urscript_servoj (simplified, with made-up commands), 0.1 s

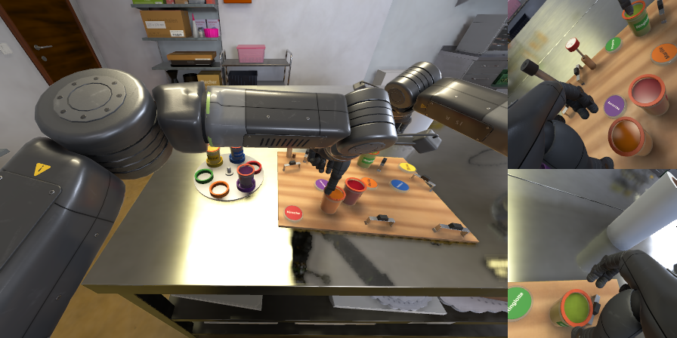R joints 118 45 -101 69 -112 80 -115, 671 -396 107, 0 0 -100, 76 -65 0, 61, tips 15 9 124, 24 85 125, 6 85 125, -10 40 66, -21 39 60. L joints 123 -9 -95 79 78 -78 80, 495 -184 110, 0 0 -100, -98 20 1, 60, tips 15 -9 124, 24 -84 125, 6 -85 125, -10 -41 66, -21 -40 59. Torso joints 176. Base. Head 0 30. Camera 173 -3 416, 76 0 -65, 0 -100 0
right: servoj([2.0532, 0.7806, -1.7558, 1.1994, -1.9584, 1.3933, -2.0090])
right: rq_move(93)
right: set_thumb([0.015, 0.009, 0.124])
right: set_index([0.024, 0.085, 0.125])
right: set_middle([0.006, 0.085, 0.125])
right: set_ring([-0.010, 0.040, 0.066])
right: set_little([-0.021, 0.039, 0.060])
left: servoj([2.1452, -0.1516, -1.6620, 1.3873, 1.3550, -1.3566, 1.3983])
left: rq_move(95)
left: set_thumb([0.015, -0.009, 0.124])
left: set_index([0.024, -0.084, 0.125])
left: set_middle([0.006, -0.085, 0.125])
left: set_ring([-0.010, -0.041, 0.066])
left: set_little([-0.021, -0.040, 0.059])
set_torso([0.176])
set_base([0.000, 0.000, 0.0000])
set_head([-0.0004, 0.5293])

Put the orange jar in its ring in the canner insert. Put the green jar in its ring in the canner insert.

right: servoj([2.0561, 0.7768, -1.7577, 1.2009, -1.9618, 1.3994, -2.0070])
left: servoj([2.1127, -0.2284, -1.6073, 1.3371, 1.3100, -1.4249, 1.4396])
left: rq_move(94)
left: set_middle([0.006, -0.084, 0.125])
left: set_little([-0.021, -0.039, 0.059])
set_torso([0.175])
set_base([0.000, 0.000, 0.0002])
set_head([0.0011, 0.5276])
